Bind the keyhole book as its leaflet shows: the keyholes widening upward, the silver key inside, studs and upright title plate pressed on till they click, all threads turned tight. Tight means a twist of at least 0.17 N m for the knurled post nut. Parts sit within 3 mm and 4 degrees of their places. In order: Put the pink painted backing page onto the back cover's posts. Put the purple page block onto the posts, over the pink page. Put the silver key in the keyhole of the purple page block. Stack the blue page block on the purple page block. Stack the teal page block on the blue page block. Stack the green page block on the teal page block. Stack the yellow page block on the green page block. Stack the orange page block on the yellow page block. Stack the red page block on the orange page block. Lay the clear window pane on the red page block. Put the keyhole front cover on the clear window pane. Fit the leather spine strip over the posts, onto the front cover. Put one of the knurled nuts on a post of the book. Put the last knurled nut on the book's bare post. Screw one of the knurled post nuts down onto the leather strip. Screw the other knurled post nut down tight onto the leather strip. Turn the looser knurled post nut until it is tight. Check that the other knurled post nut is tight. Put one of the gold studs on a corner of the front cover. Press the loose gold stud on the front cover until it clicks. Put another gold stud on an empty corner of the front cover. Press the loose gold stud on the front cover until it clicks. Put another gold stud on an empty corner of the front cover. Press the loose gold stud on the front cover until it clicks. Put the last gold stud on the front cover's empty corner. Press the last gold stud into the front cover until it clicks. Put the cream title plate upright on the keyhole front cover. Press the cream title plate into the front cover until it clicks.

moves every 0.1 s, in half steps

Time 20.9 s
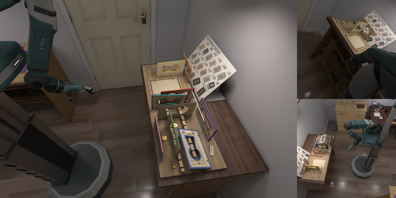C550 R407652376500600500584500554096t515488623i523605624m506606625e420521380

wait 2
Ri501500500
Ri502500500m501500500
Rm502500500
Rm502500500
hold
Ri501500500
hold
Rt500501500i500499500m500499500
R512492501500502502500t500511501i500485501m500488500
R528482503497504503500t500513501i500485501
R553468502494508507500t500514501i500488500m500488500
R574456501493510511500t500513500i500489500m500488500
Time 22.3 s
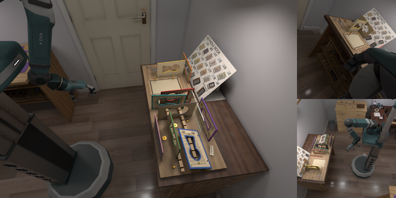C550 R413649377497600498586504552076t515501624i524590625m506594625e418512376

R587446498491512510500t500513500i500488500m500488500
R594444494491514512500t500512500i500488500m500488500
R593444487493514513500t500511500i500488500m500488500
R595444481493514513500t500510500i500488500m500488500
R594446475493512513500t500509500i500489500m500488500
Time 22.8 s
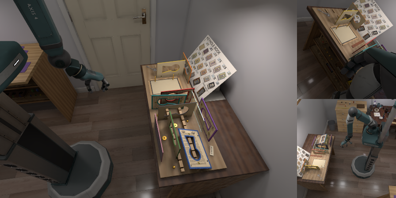C550 R436634375485599492590517540038t515519625i524571626m506574625e410490361

R593448471493512513500t500510500i500494500m500495500
R590444466493512511500t500503500i500497500m500494500
R583438462496510507500t500504500
R573432462498508501500t500503499i500497499m500497499
R567426462499506496500t501511497i499494498m500495498
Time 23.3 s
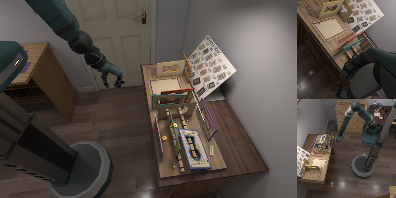C550 R458618367477597489592526530022t515528624i524564625m506565625e406482350

R563420461498504491500t500501500i500501500m500499500
R559418461498502489500i500503501m500501501
R555418458498502491500
R556418456498504491500
R554420455498504491500
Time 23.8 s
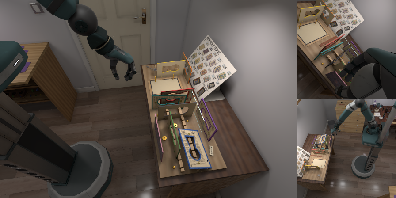C550 R474596357484598489595518526020t515529624i523564625m506564625e397475343

R552420453496504489500
R553420451496504491500
R551420448496504491500
R550420446496504491500
R548420444496504491500
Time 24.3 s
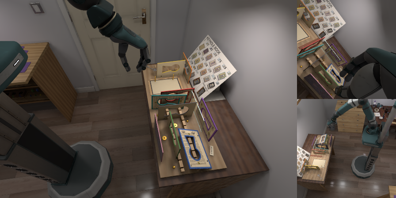C550 R489574344492599486597511522020t515529624i523564626m506565625e392471338

R546422443494502490500
R546422443494504490500
R545422441496504491500
R543422438494504492500
R542422436494504492500
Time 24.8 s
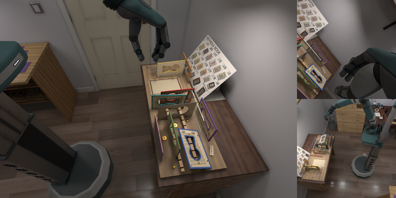C550 R501553329500598482598504519020t515529624i523564626m506565625e391470334

R540424435494504490500
R538426435494504490500
R534428436494504492500
R527442445495504495500
R520458460497504495500
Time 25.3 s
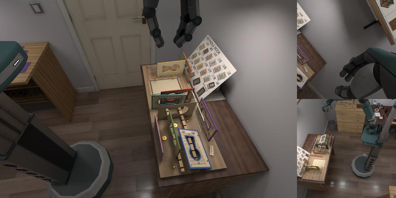C550 R511534313505597477599498515020t515529624i523564626m506565625e393472330

R510474474
R503488488499500498500
hold
hold
hold
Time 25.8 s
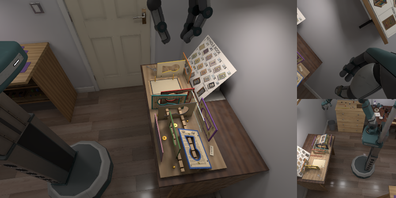C550 R512531310507597476599496514020t515529624i523564626m506565625e394472329

R500504498
R500510500e502510500
R500520500e500522500
R500530500e500532500
R500538500e500538500
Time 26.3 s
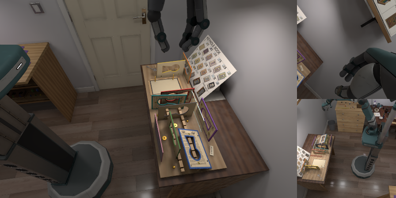C550 R512536310507597476599496514020t515529624i523564626m506565625e394476329

R500546500e500542500
R500554500e502544500
R500552500e502544500
R500544500e500544500
R500540500e500544500
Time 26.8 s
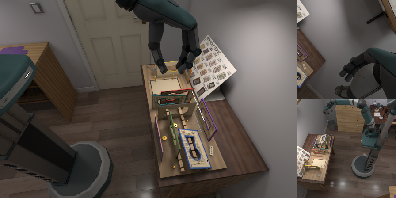C550 R512549310507597476599496514020t515529624i523564626m506565625e394488329

R500542500e500544500
R500544500e500542500
R500540500e500542500
R500540500e500542500
R500544500e500542500
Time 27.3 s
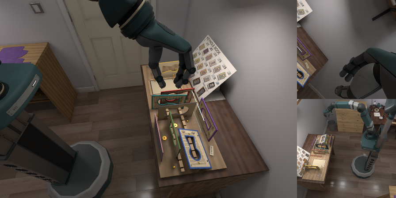C550 R512560310507597476599496514020t515529624i523564626m506565625e394499329

R500542500e500542500
R500542500e500542500
R500540500e500542500
R498540500e500542500
R498540500e500542500
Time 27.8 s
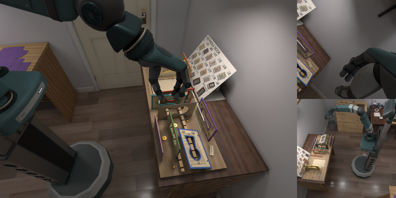C550 R512572310507597476599496514020t515529624i523564626m506565625e394511329

R500544498e500542500
R500542498e502542500
R500542500e500542500
R500542500e500542500
R500540500e500542500
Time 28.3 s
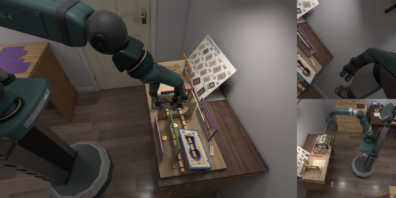C550 R512583310507597476599496514020t515529624i523564626m506565625e394522329

R500540500e500542500
R500536500e500542500
R500528500e500540500
R500518500e500528500
hold
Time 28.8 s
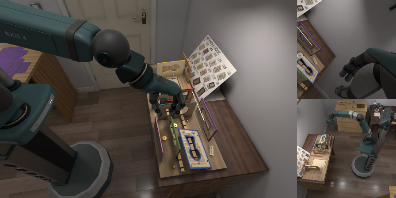C550 R512590310507597476599496514020t515529624i523564626m506565625e394532329

hold
hold
hold
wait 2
R500506500
R500514500e500514500
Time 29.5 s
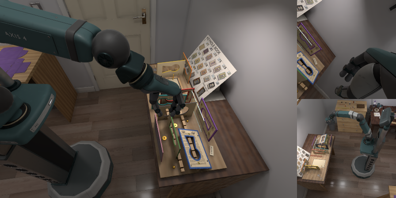C550 R512591310507597476599496514020t515529624i523564626m506565625e394532329

R500524500e500526500
R500532500e500536500
R500540500e500540500
R498548500e500544500
R500556500e502546500
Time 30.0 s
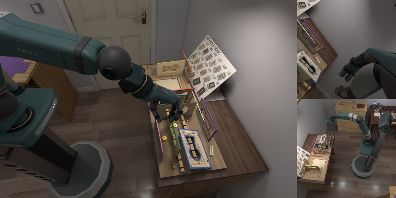C550 R512600310507597476599496514020t515529624i523564626m506565625e394541329

R500550500e502544500
R500544500e500542500
R500540500e500542500
R500542500e500542500
R500542500e500542500
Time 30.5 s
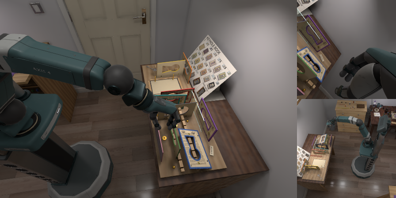C550 R512613310507597476599496514020t515529624i523564626m506565625e394553329

R500542500e500542500
R498544500e500542500
R500542500e500542500
R500542498e500542500
R500540500e500542500
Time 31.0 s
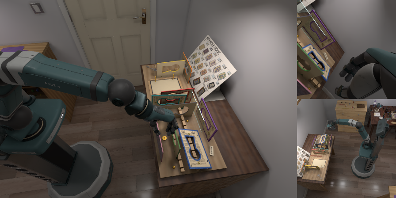C550 R512624310507597476599496514020t515529624i523564626m506565625e394564329

R500542500e500542500
R500540500e500542500
R500542500e500542500
R500540500e500542500
R500542500e500542500
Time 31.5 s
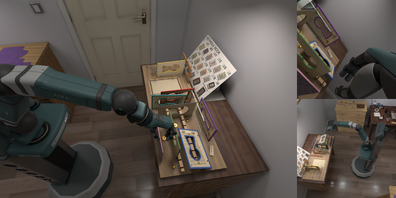C550 R512636310507597476599496514020t515529624i523564626m506565625e394576329

R500542500e500542500
R500542500e500542500
R500540500e500542500
R500538500e500542500
R500534500e500542500
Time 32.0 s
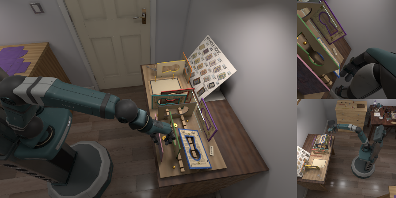C550 R512646310507597476599496514020t515529624i523564626m506565625e394587329

R498526500e498538500
R498516500e500524500
hold
R500502498
hold
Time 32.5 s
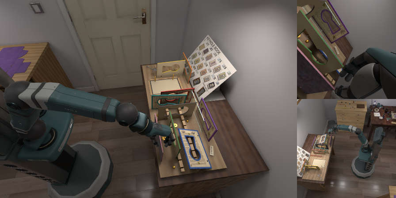C550 R512650310507597476599496514020t515529624i523564626m506565625e394592329

hold
hold
R502520500t500499500i500501500m500501500
R502540500
R502548500
R501544502
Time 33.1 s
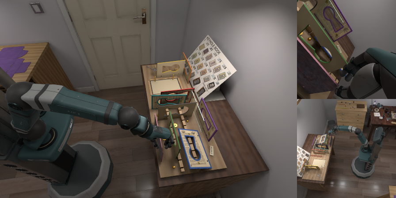C550 R513657310507597476599497514022t515529624i523565626m506565625e395593329

R501536502
R500532500
R500528500
R500526500
R500516500
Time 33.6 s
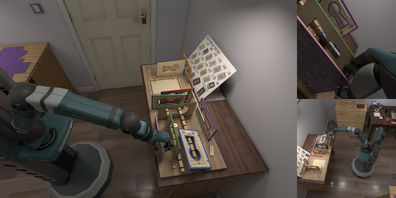C550 R513665310507597476599496514022t515529624i523565626m506565625e397594329

hold
hold
R500500500t500505500i500495500m500495500
hold
Rt500505500i500494500m500494500
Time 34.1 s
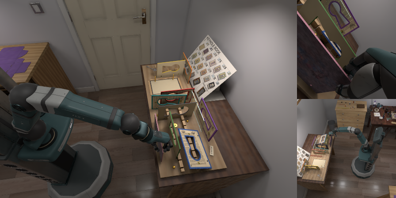C550 R513666310507597476599496514014t515533624i524561626m506561626e397594329

Rt500504500i500494500m500494500
Rt500504500i500494500m500494500
Rt500504500i500494500m500494500
Rt500504500i500494500m500494500
Rt500505500
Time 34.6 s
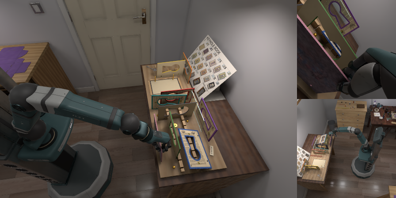C550 R513666310507597476599496514002t515537625i524553626m506553626e397594329

Rt500507498i499496498m500497498
Rt501514494i498494496m500495495
Rt502520491i498491495m499492494
Ri498491496
Rt502518493i497490496m499491496
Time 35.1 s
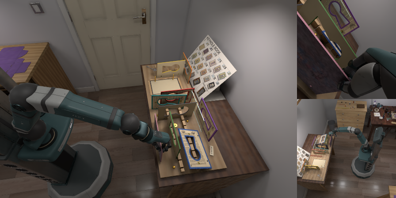C550 R513666310507597476599496514000t515539624i524553625m506553625e397594329

Ri497490496
hold
R500496500
R500482500
R500468500
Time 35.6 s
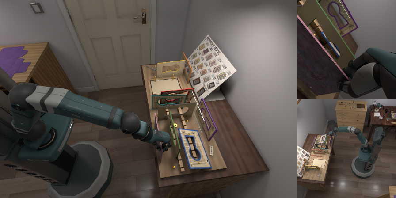C550 R513664310507597476599496514000t515539624i524553625m506553625e396594329

R500458500
R500450500
R500434500
R500416502
R500402502
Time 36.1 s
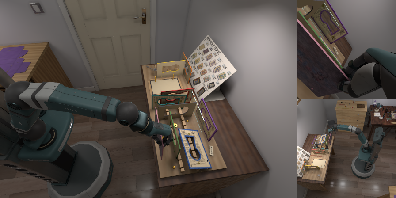C550 R513646310507597476599496514000t515539624i524553625m506553625e394592329

R498396501
R491394502
R483396504
R474396504
R470398505
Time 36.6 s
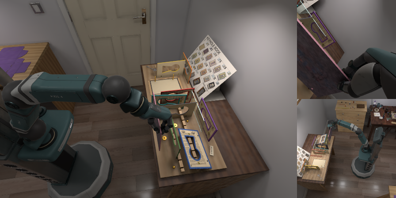C550 R508618311507597476599496514000t515539624i524553625m506553625e392591329

R468402507
R470410507
R476430505
R483452502501502502500
R492474500
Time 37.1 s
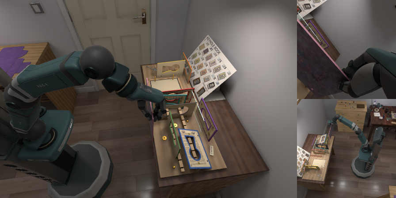C550 R502599312507597477599497514000t515539624i524553625m506552625e393592329

hold
hold
Rt502516494i498491497m499493497
R500500502t502512496i498493498m499494498
Rt501510497i498494498m500496498
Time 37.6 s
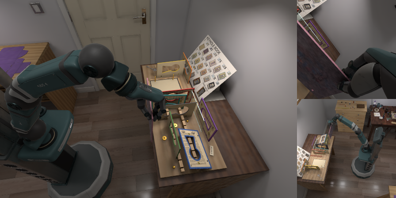C550 R502599312506597477599497514000t516539624i524553626m506552625e394592329

Rt501508498i499495498
Rt501507498m500498499
Rt501506498i499496499
R500500500504506499500i499497499m500499500
R500500498510512500500t500506498
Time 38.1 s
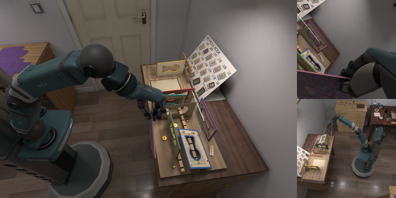C550 R502599312506598479599496511000t516538624i524553626m507553625e394592329

R500498498516520502500t500505498
R502498499520524503500i499497499
R501498496522528501500t500505499
R499500494522530501500i500498499
R499500496521528499500t500505499
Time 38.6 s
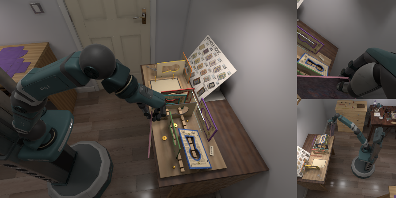C550 R502599312501600497599498486001t516537625i524553626m507553626e398595327

R501500496519526498500
R499498496519526498500
R499500496519528496500
R497500497520528492500
R497498497520530492500
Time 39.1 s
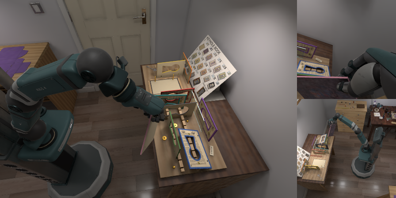C550 R501599312507599514592499461001t516537625i524553625m507553626e395593327

R497498497521530491500
R499502496521528489500
R495500497520528486500
R495500497520528484500
R495500497520526484500
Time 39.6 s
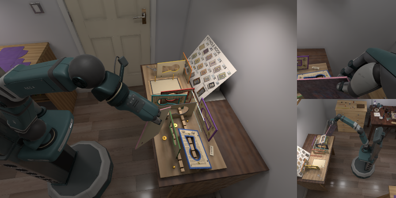C550 R502599312524593529579499438001t515537625i524553626m507553626e386588328

R495500497518524486500
R497500497515518489500
R499500498511512490500
R499500498505508495500
hold
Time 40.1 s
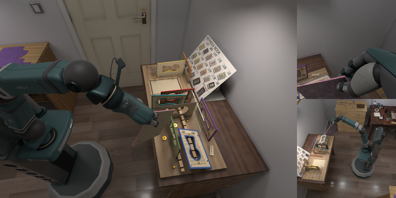C550 R501599312535587534570500429001t515537625i524553626m507553626e379585330

R500500500500500500500
hold
Rt502507498m499497499
Rt502513495i498495498m499495497
Rt503519492i497491496m499492495
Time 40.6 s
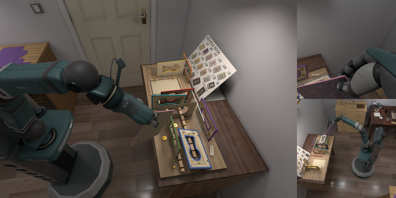C550 R501599312535587534570500429000t516538624i524553625m506553625e379585330

Rt503520492m499491495
Ri498490496
hold
Rm500492496
R500500500
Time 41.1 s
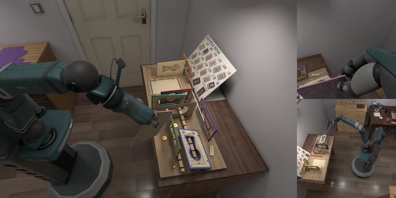C550 R501599312535587534570500429000t516539624i524552625m506553625e379585330

R502504499506506499500
R507508497511512496500
R511514498518518494500
R513516497523522491500
R513520497525524491500
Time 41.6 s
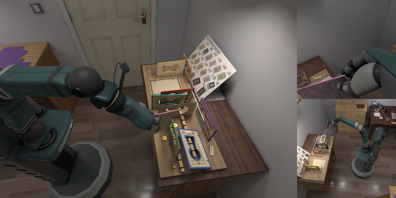C550 R504602311544580541559508420000t516539624i524552625m507553625e379585330

R514520495527526492500
R514520495527526490500
R515520495527526490500
R515520497527524492500
R515522497527524492500
